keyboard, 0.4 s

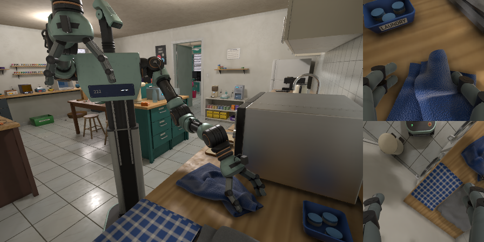R -258 17 466, 0 100 0, 98 0 21, 126, tips 0 -75 146, 12 74 147, -12 74 147. L 212 415 478, 42 74 -53, -84 10 -53, 89, tips 0 55 145, 12 -51 146, -12 -52 147. Camera 1347, -1 29 96, 100 3 0

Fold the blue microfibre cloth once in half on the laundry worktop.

L> a5 f1 s4 x1 thumb 0 -2 1
